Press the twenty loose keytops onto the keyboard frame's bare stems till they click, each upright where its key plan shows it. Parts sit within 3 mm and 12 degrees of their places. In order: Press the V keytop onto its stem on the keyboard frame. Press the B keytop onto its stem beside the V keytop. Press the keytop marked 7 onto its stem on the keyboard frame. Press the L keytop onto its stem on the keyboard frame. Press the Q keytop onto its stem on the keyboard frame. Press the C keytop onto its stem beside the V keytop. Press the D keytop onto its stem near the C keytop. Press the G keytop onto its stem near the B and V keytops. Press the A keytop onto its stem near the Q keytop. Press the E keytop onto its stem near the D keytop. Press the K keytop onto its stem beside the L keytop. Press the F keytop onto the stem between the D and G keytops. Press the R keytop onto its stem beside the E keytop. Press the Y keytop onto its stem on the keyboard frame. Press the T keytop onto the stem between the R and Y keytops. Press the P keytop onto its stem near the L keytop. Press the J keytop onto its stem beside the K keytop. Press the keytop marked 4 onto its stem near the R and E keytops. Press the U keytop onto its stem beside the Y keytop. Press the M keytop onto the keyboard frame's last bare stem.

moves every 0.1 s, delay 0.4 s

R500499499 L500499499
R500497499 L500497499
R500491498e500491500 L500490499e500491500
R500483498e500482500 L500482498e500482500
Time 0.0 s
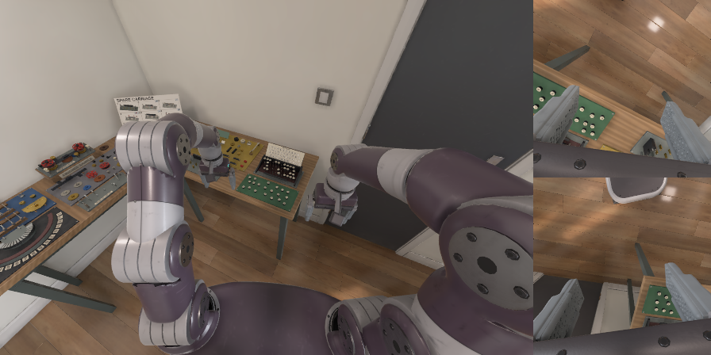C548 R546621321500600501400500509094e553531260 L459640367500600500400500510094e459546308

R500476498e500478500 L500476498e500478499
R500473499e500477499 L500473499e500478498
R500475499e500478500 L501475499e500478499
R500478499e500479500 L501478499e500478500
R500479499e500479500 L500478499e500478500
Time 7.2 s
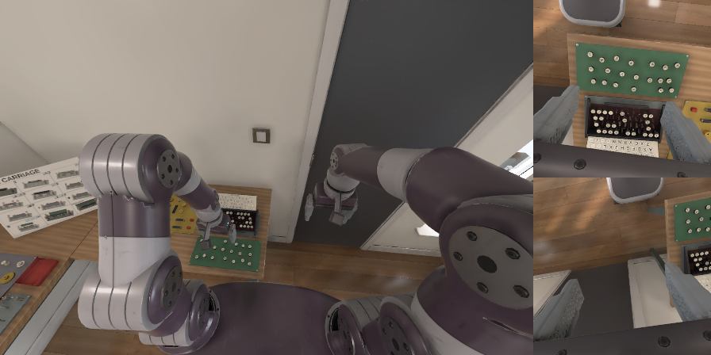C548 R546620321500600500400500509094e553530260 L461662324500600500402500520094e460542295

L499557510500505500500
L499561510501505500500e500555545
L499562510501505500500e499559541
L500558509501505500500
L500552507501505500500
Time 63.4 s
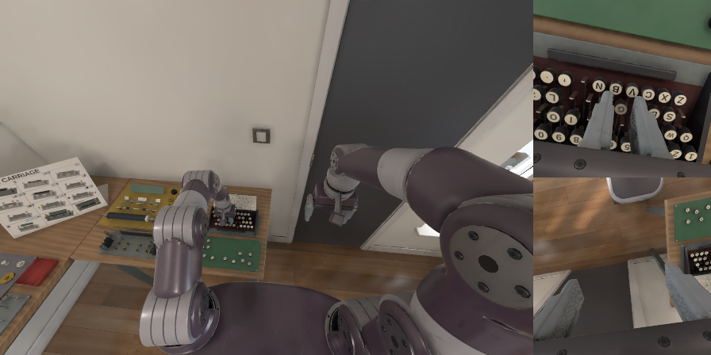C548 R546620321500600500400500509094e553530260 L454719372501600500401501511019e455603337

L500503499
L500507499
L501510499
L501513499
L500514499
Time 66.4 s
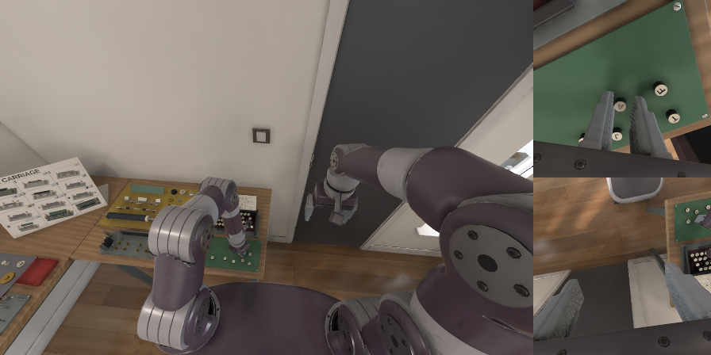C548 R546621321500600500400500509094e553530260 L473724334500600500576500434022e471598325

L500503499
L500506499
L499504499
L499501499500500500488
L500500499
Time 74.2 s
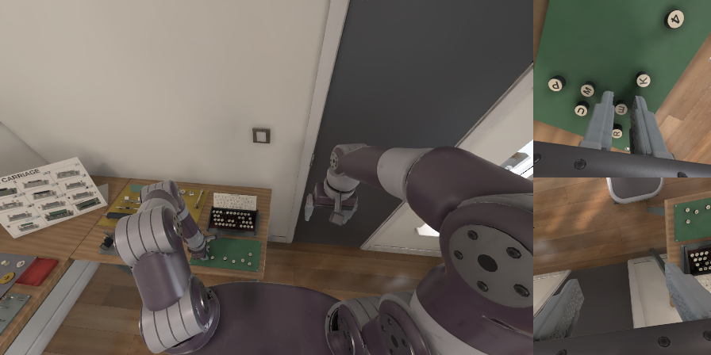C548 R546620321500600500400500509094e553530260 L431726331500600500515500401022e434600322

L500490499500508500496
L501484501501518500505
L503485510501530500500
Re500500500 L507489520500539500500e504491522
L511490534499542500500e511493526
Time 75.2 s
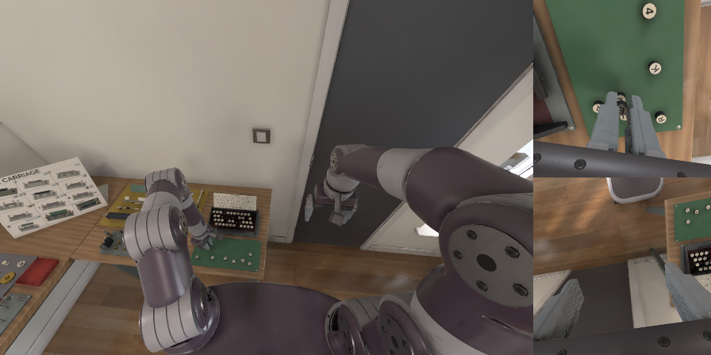C548 R546621321500600500400500509094e553530260 L435718346500600500442500418014e439594330

L512495539500539499500
L508497527501533500500
L504502514501522500500
L501506503501513500500
hold
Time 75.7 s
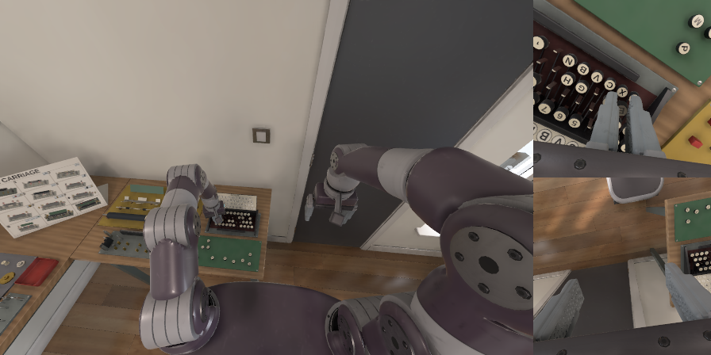C548 R546620321500600500400500509094e553530260 L443713374500600499401500486014e448598337

hold
hold
L500499499500500500500
hold
L501500499
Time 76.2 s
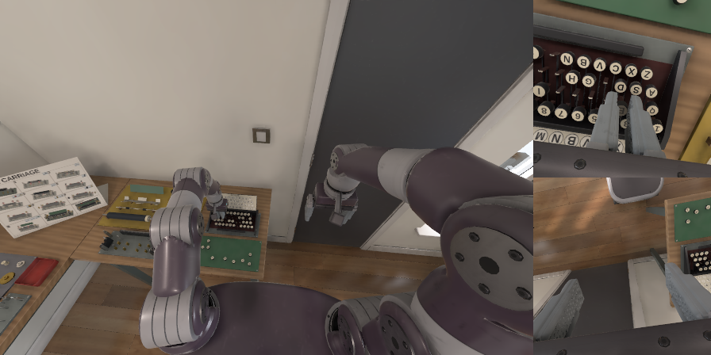C548 R546620321500600500400500509094e553530260 L444715378500600500400500510014e449601338

L501502499
L500503499
L500504499
L500503499
hold
L500500499
hold
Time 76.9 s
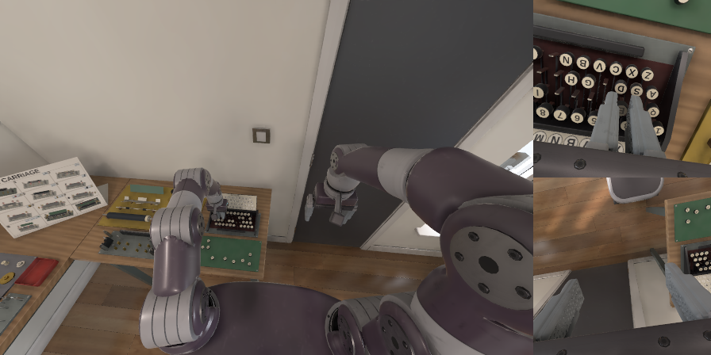C548 R546620321500600500400500509094e553530260 L444716378500600500400500510014e449603338

hold
L500500499500500500510
L500500499500500500505
hold
hold
L501498499
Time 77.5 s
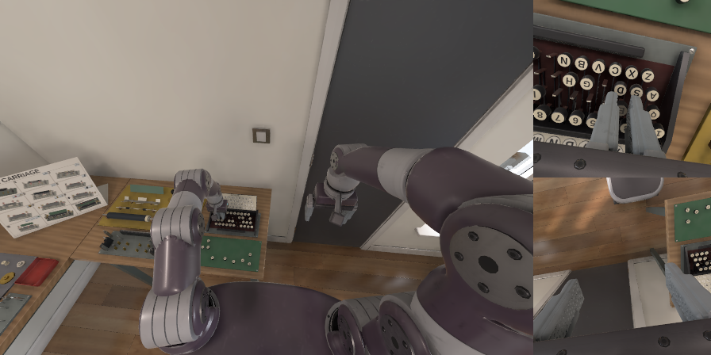C548 R546620321500600500400500509094e553530260 L444717378500600500400500510023e449603338

L501495499
L500494499500500500481
hold
hold
hold
L500501499
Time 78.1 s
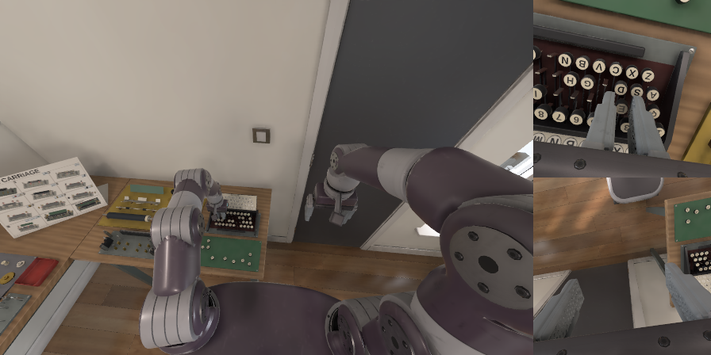C548 R546620321500600500400500509094e553530260 L444716378500600500400500510005e449602338

L500505499
L501509499
L501511499
L501514499
hold
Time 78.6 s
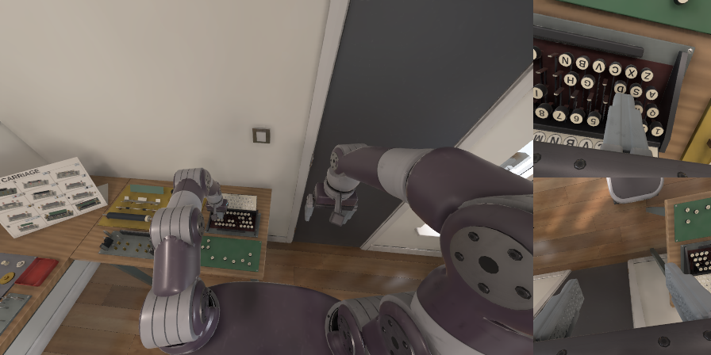C548 R546620321500600500400500509094e553530260 L444717378500600500400500510000e449603338

hold
hold
L501500499
L501489498499500499522
L500487492500498499500
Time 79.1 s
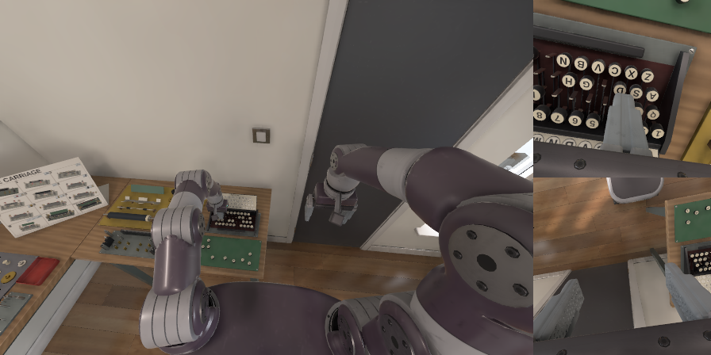C547 R546620321500600501400500509094e552530262 L444717380499600501400499510000e449604340

L499493481500494500500
L498498468500491500500
L497500460500489500500
L496503453500488500500
L496505449500488500500
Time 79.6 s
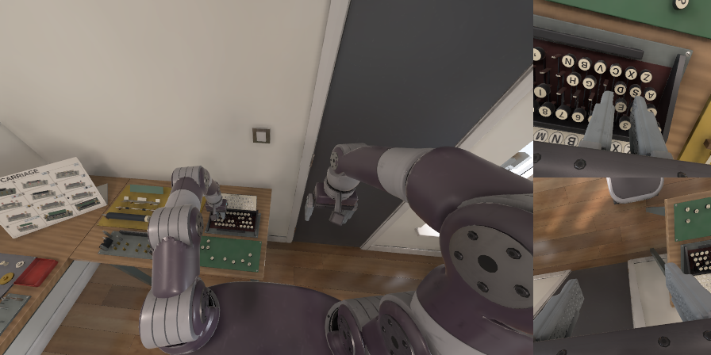C548 R546620321500600500400500509094e553530259 L444714374500600500400500505022e449598336

L496507447499488500500
L496509446499488500500
L497509450500489501500
Re500500501 L498509456500489500500e489505497
L499507467499488500500
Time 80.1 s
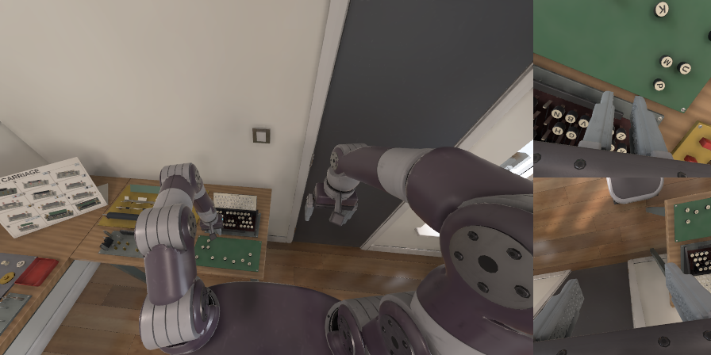C548 R546620321500600500400500509094e553530260 L442717348500600500401501483022e445592331

L499506477499488500500
L499508488500491500500
L500509495500494500500
L501506498500497500500
hold
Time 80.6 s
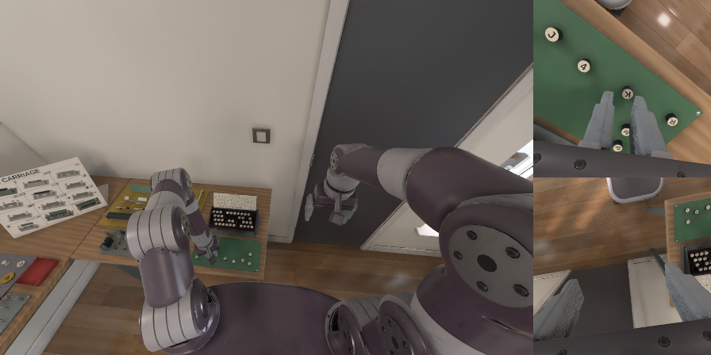C548 R546621321500600500400500509094e553530260 L440721328500600500408500461022e440595329

hold
hold
L500502500
L500505500
L500504499
L500502499
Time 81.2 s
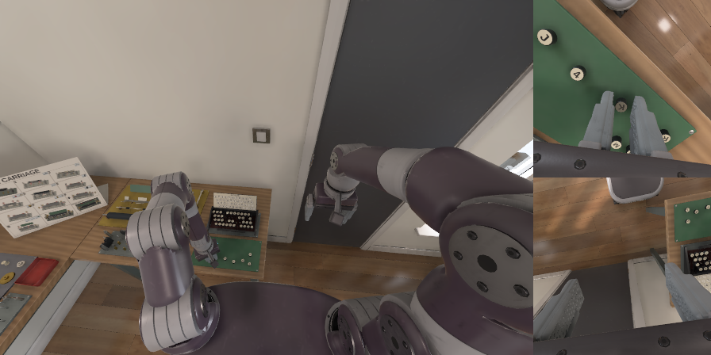C548 R546620321500600500400500509094e553530260 L440724327500600500410500456022e439598329

hold
hold
L501499499500499500488
hold
hold
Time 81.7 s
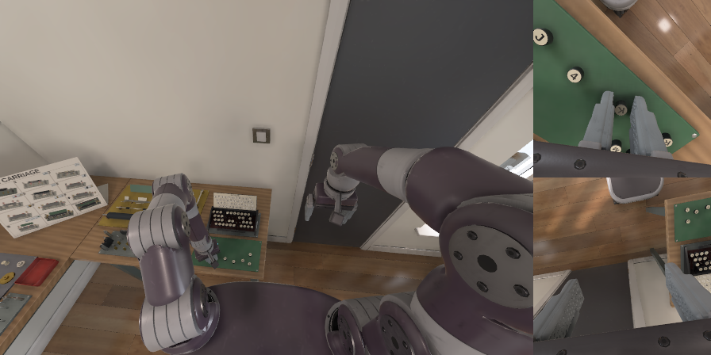C548 R546620321500600500400500509094e553530260 L440726327500600500410500456022e439600329

hold
L500497499500501500496
L500490499500503500500
L501484501500505500500
L505487506500507500500
L510492514500510500500
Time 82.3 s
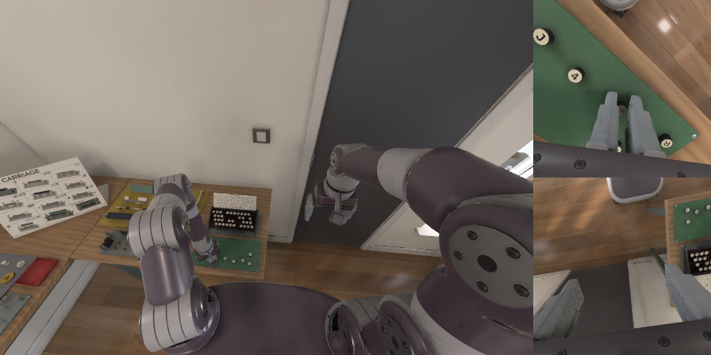C548 R546621321500600500400500509094e553530260 L440726327500600500410500456014e439599329

L516493524500511500500
L521491533500511500500
L526491540500511500500
L529491543501512500500
L530493543501512500500
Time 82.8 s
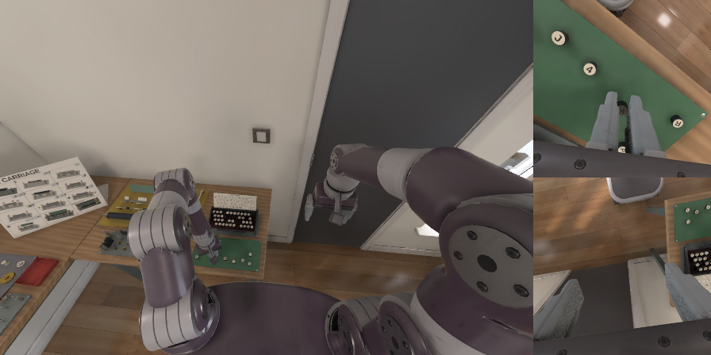C548 R546620321500600500400500509094e553530260 L445720334500600500405500470014e445594330

L529494543500511499500
L527495541500511499500
L524497536501511499500
L518498527501510500500
L512499518501508500500
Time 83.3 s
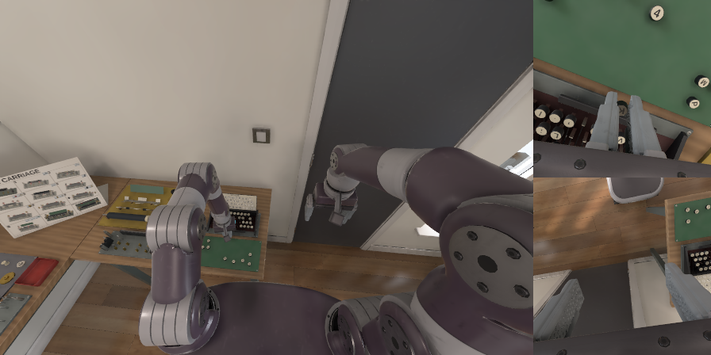C548 R546621321500600500400500509094e553530260 L460716357500600499400500492014e459593335

L506502509501506499500
L502506502
L499505499500501500500
L499501499
hold
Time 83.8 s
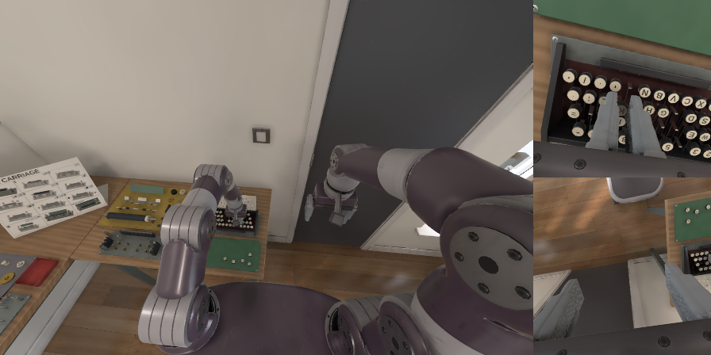C548 R546621321500600500400500509094e552530260 L468716370500600500400500509014e465598337

hold
L500501499
L500503499
L500504499
L500503499
L500501499
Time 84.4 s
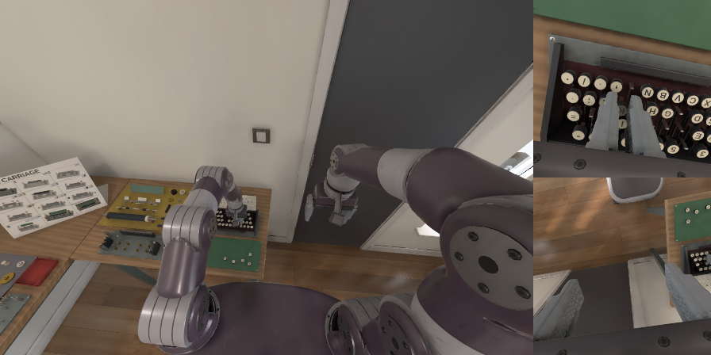C548 R546621321500600500400500509094e553530260 L468718371500600500401500510014e465600337

hold
hold
L500500499500500500510
L500500499500500500505
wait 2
L500498499
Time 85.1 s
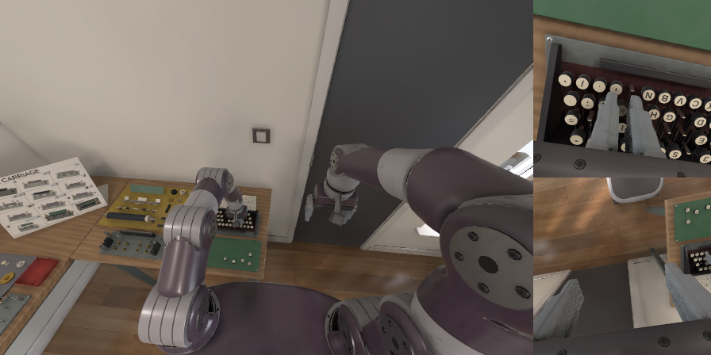C548 R546621321500600500400500509094e553530260 L468719371500600500401500510014e465601338

L500495499
L500494499500500500481
hold
L500498499
hold
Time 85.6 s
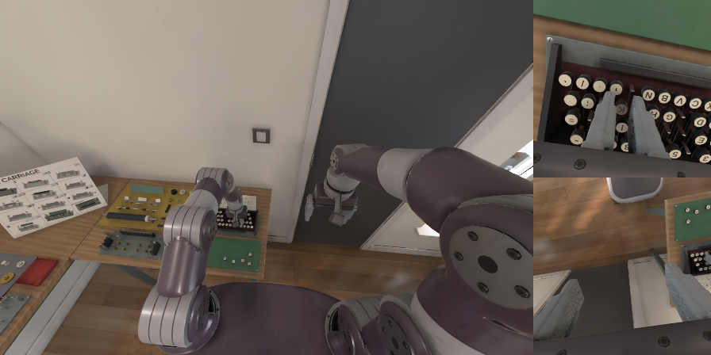C548 R546621321500600500400500509094e553530260 L468718371500600500401500510019e465600337

L500501499
L500506499
L500510499
L500511499
L500513499
hold
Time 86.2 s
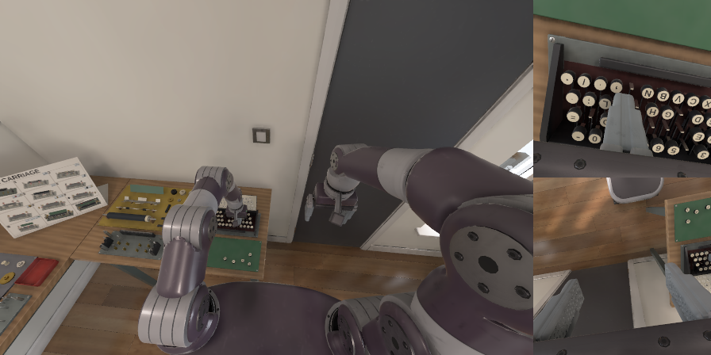C548 R546621321500600500400500509094e553530260 L468718371500600500401500510000e465601338

hold
hold
hold
L500500499
L500489498499499500522
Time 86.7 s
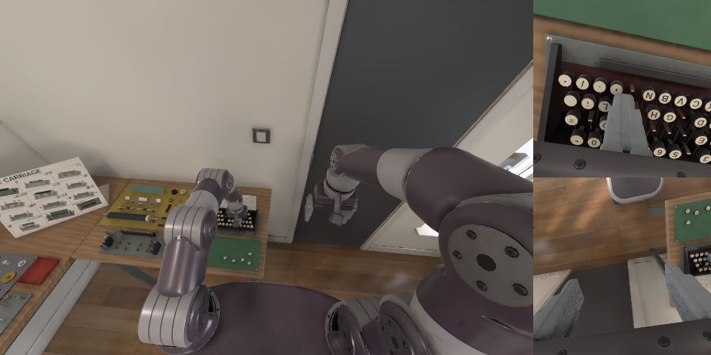C547 R546621321500600501400500509094e552530262 L468719372500600501401500510000e465602340

L504487492500489500500
L508492480500477500500
L513497468500465500500
L517500459500455500500
L520503455500451500500
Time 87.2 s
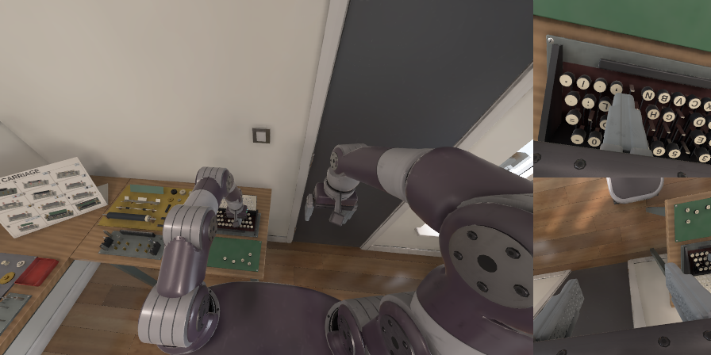C548 R546620321500600500400500509094e553530259 L469717370500600500400500507000e466597336

L521506453500450500500
L521508454499450500500
L519509457499451500500
L514508466500450500500
L509506477500452500500
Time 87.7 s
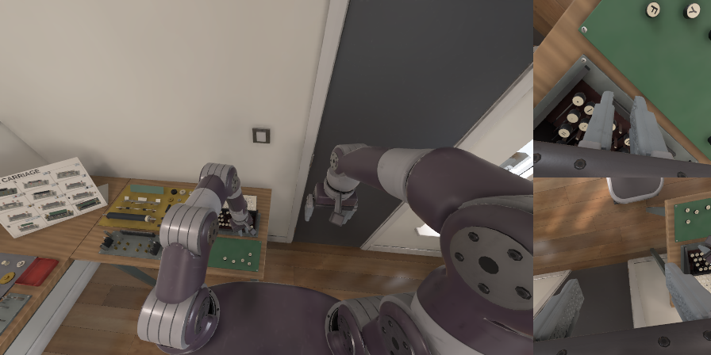C548 R546620321500600500400500509094e553530260 L477717351500600501424500435022e475593332

L505508488500461499500
L502510497500473499500
L500506500500486500500
L500501500500496500500
hold
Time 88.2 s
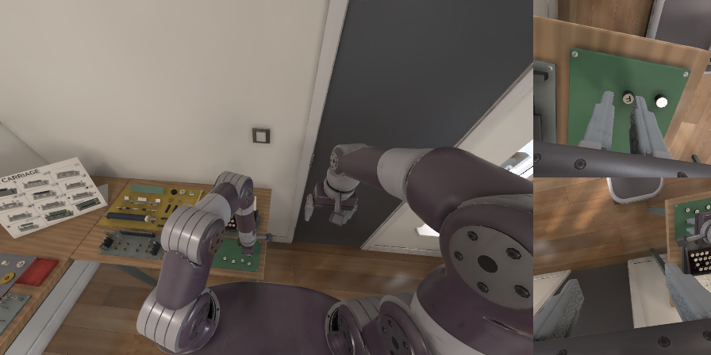C548 R546620321500600500400500509094e552530260 L485722332500600500505500400022e482596324

hold
L499503499
L499506499
L500505499
L500502500500500500488
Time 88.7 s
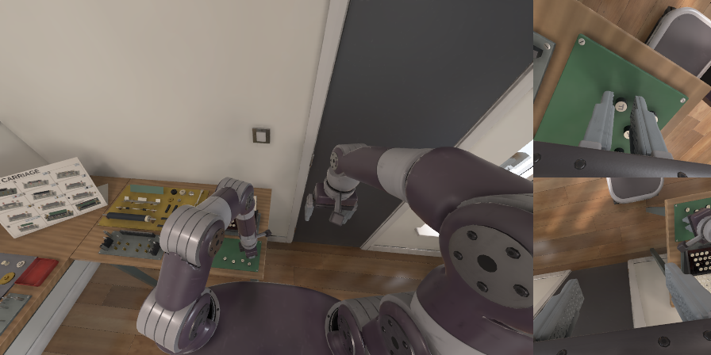C548 R546621321500600500400500509094e552530260 L485724332500600500524500403022e482598323

hold
hold
hold
L500498499500501500496
L500491499500507500505
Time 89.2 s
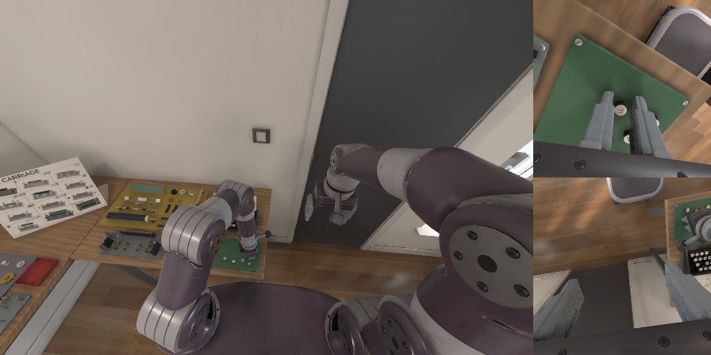C548 R546621321500600500400500509094e552530260 L485726332500600500524500403014e482600324

L499484500500516500500
L494486506500526500500
L487492513500534500500
L479494521500537500500
L472492529500538500500
L466491535500538500500
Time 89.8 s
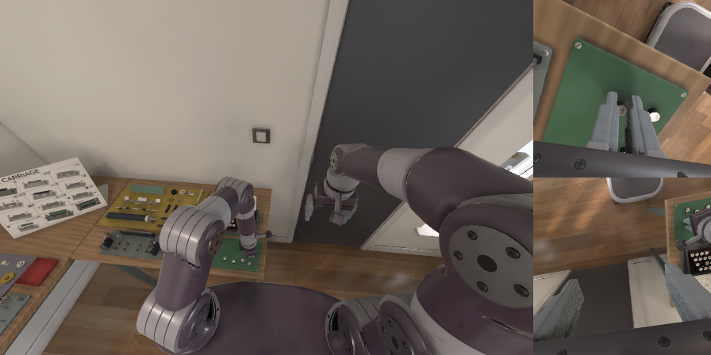C548 R546621321500600500400500509094e552530260 L485722333500600500506500400014e481595325

L463492538501538500500
L462493540501539500500
L463494540500539501500
L465495538500538501500
L470496533501537500500
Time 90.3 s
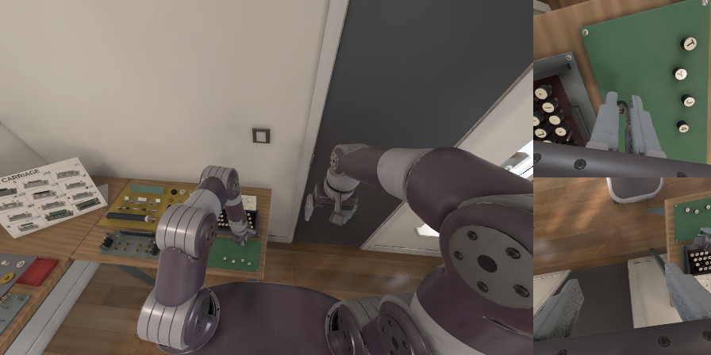C548 R546621321500600500400500509094e553530260 L471718348501600500438500421014e466593333

L477497526501534500500
L485499517501529501500
L493503509501520500500
L499506502501511500500
hold
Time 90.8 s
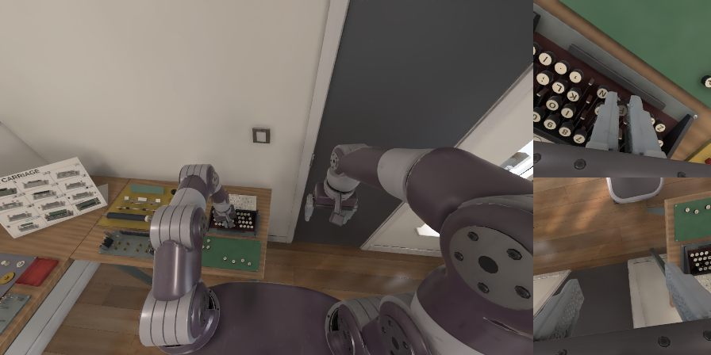C548 R546621321500600500400500509094e553530260 L453715369501600500401501483014e453597336

L500500499500501500500
L500499499
hold
hold
hold
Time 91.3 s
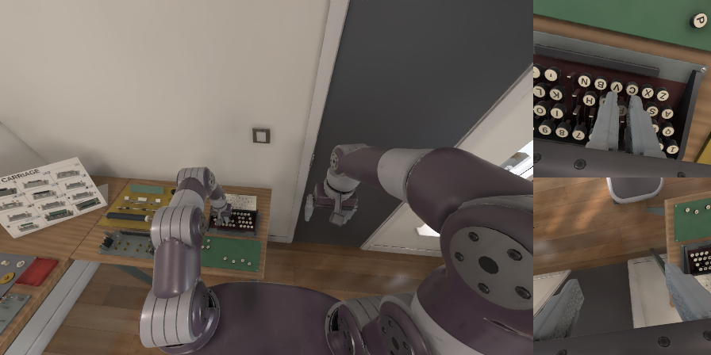C548 R546620321500600500400500509094e553530260 L450717372500600500400500510014e452600337

L501501499
L501503499
L500504499
L500504499
hold
hold
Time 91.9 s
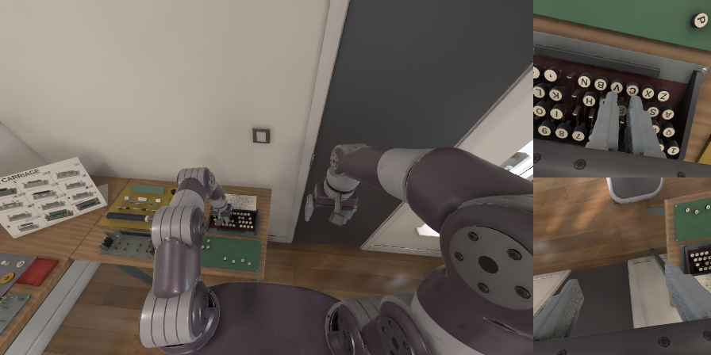C548 R546621321500600500400500509094e553530260 L450718372500600500400500510014e452601337

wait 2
L500500499500500500510
L500500499500500500505
L500500499
hold
L500498499
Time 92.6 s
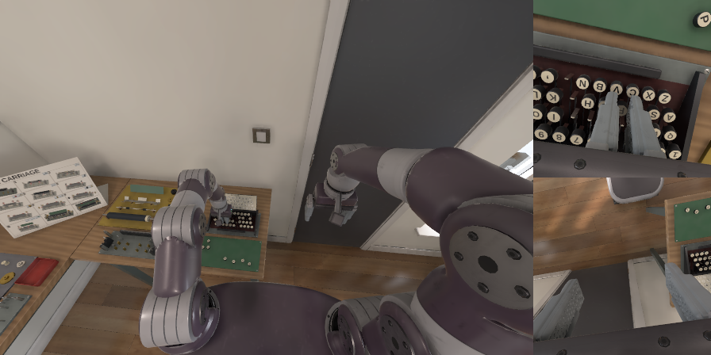C548 R546621321500600500400500509094e553530260 L450719373500600500400500510014e452602337

L500495499
L500494500500500500481
L501496499
hold
L500499499
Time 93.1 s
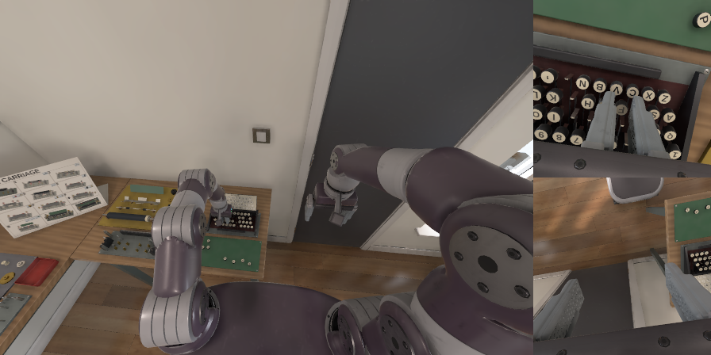C548 R546621321500600500400500509094e553530260 L450719372500600500400500510019e452601337

L500501499
L500506499
L500509499
L500511499
L500513499
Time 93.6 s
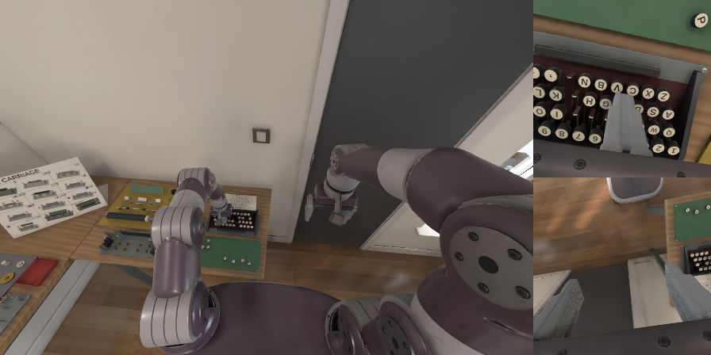C548 R546620321500600500400500509094e553530260 L450718372500600500400500510000e452601337

hold
L500513499
hold
hold
L500500499
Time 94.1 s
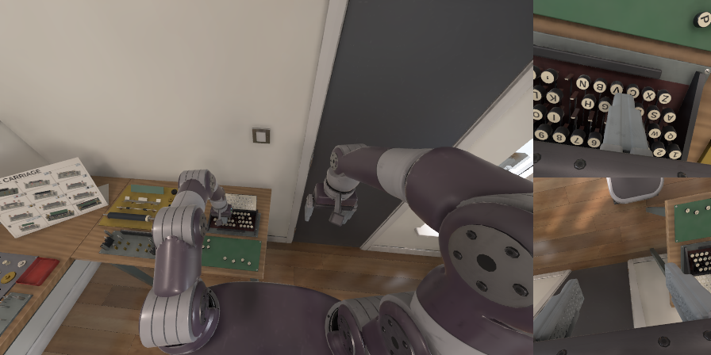C547 R546621322500600501400500509094e552530262 L449719374500600501400500510000e452603339

L499489498499500500522
L495487493500498500500
L491492483500496500500
L485497471500494500500
L479498464500492500500
